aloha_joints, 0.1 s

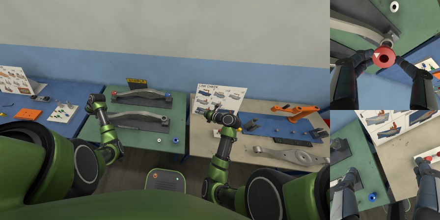R joints 13 -4 120 46 -83 94, 540 -234 261, 49 -2 -87, -30 -94 -15, 126, tips 0 -75 146, 12 74 147, -12 74 147. L joints 34 17 88 -42 -87 -86, 503 599 200, 26 22 -94, -57 82 4, 43, tips 0 30 144, 12 -31 146, -12 -31 146. Torso joints 813. Base. Camera 105 11 956, 54 7 -84, 13 -99 0
[0.590, 0.292, 1.541, -0.740, -1.512, -1.508, 0.34, 0.000, 0.030, 0.144, 0.012, -0.031, 0.146, -0.012, -0.031, 0.146, 0.233, -0.075, 2.101, 0.798, -1.444, 1.636, 1.00, 0.000, -0.075, 0.146, 0.012, 0.074, 0.147, -0.012, 0.074, 0.147, 0.813, 0.000, 0.000, 0.000]

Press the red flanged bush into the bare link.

[0.616, 0.491, 1.256, -0.708, -1.529, -1.621, 0.23, 0.000, 0.015, 0.140, 0.012, -0.017, 0.143, -0.012, -0.018, 0.143, 0.234, -0.076, 2.103, 0.797, -1.444, 1.636, 1.00, 0.000, -0.075, 0.146, 0.012, 0.074, 0.147, -0.012, 0.074, 0.147, 0.813, 0.000, 0.000, 0.000]
